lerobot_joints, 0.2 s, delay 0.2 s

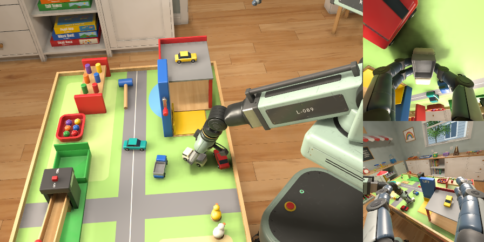R joints 14 87 96 83 -91 5, 602 -62 1045, 22 97 -13, 96 -24 -13, 126, tips 0 -75 146, 12 74 147, -12 74 147. L joints 23 60 19 5 -40 -108, 480 333 649, 33 7 -94, -15 99 2, 34, tips 0 26 145, 12 -26 146, -12 -26 147. Torso joints 592. Camera -73 957 1681, 49 -50 -71, -74 -67 -4
{"right_j1.pos": 14.4, "right_j2.pos": 87.2, "right_j3.pos": 95.6, "right_j4.pos": 82.7, "right_j5.pos": -91.3, "right_j6.pos": 4.7, "right_grip.pos": 100, "right_thumb_x.pos": 0.0, "right_thumb_y.pos": -74.9, "right_thumb_z.pos": 145.6, "right_index_x.pos": 11.5, "right_index_y.pos": 73.6, "right_index_z.pos": 146.7, "right_middle_x.pos": -11.5, "right_middle_y.pos": 73.6, "right_middle_z.pos": 146.7, "left_j1.pos": 22.6, "left_j2.pos": 59.5, "left_j3.pos": 19.1, "left_j4.pos": 5.4, "left_j5.pos": -40.1, "left_j6.pos": -107.9, "left_grip.pos": 27, "left_thumb_x.pos": 0.0, "left_thumb_y.pos": 25.5, "left_thumb_z.pos": 144.9, "left_index_x.pos": 11.5, "left_index_y.pos": -26.2, "left_index_z.pos": 146.2, "left_middle_x.pos": -11.5, "left_middle_y.pos": -25.7, "left_middle_z.pos": 146.5, "t1.pos": 591.6}

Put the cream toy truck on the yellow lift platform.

{"right_j1.pos": 14.4, "right_j2.pos": 87.2, "right_j3.pos": 95.6, "right_j4.pos": 82.7, "right_j5.pos": -91.3, "right_j6.pos": 4.7, "right_grip.pos": 100, "right_thumb_x.pos": 0.0, "right_thumb_y.pos": -74.9, "right_thumb_z.pos": 145.6, "right_index_x.pos": 11.5, "right_index_y.pos": 73.6, "right_index_z.pos": 146.8, "right_middle_x.pos": -11.5, "right_middle_y.pos": 73.6, "right_middle_z.pos": 146.8, "left_j1.pos": 20.0, "left_j2.pos": 68.2, "left_j3.pos": 30.8, "left_j4.pos": 0.3, "left_j5.pos": -57.5, "left_j6.pos": -100.3, "left_grip.pos": 16, "left_thumb_x.pos": 0.0, "left_thumb_y.pos": 6.8, "left_thumb_z.pos": 138.6, "left_index_x.pos": 11.5, "left_index_y.pos": -11.3, "left_index_z.pos": 142.2, "left_middle_x.pos": -11.5, "left_middle_y.pos": -9.9, "left_middle_z.pos": 141.6, "t1.pos": 591.6}
